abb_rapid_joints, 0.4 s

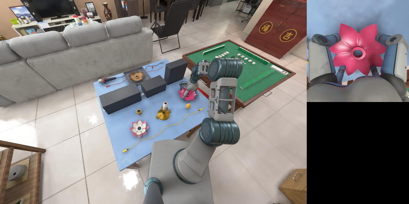R joints 34 -39 44 92 0 44 37, 628 -55 20, 0 0 -100, 85 -53 0, 122, tips 0 -70 157, 70 0 157, 0 71 157, -70 0 157. Torso joints 587. Base. Head 8 56. Camera 11 173 747, 55 8 -83, 14 -99 0
MoveAbsJ [34.1,-39.3,43.8,92.3,0.2,44.0,37.2], vmax, fine, tool0;
g_MoveTo 121.5;
Set_thumb [0.0,-69.8,157.2];
Set_index [70.2,0.0,157.2];
Set_middle [0.0,70.8,157.4];
Set_ring [-70.2,0.0,157.2];
Set_torso [586.8];
Set_base [0.0,0.0,0.0];
Set_head [7.9,56.0];

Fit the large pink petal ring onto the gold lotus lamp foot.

MoveAbsJ [34.1,-39.3,39.9,92.3,0.2,47.8,34.8], vmax, fine, tool0;
g_MoveTo 105.3;
Set_thumb [0.0,-60.7,158.2];
Set_index [54.6,0.0,158.1];
Set_middle [0.0,56.2,158.3];
Set_ring [-54.6,0.0,158.1];
Set_head [7.8,55.9];
